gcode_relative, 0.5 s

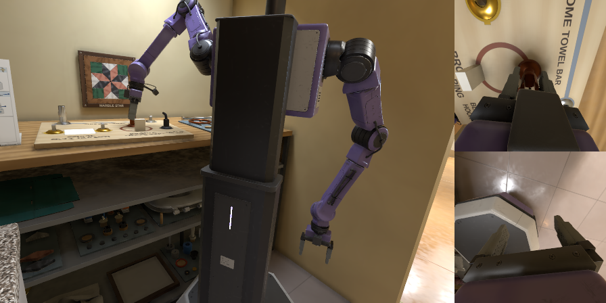R 200 -242 422, 0 0 -100, 0 -100 0, 94. L 62 623 917, -14 12 -98, 66 75 0, 42. Base. Camera -740 -228 1082, 88 39 -27, 43 -90 7

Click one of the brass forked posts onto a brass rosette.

T2 G91 G1 X4.4 Y-2.8 Z46.5
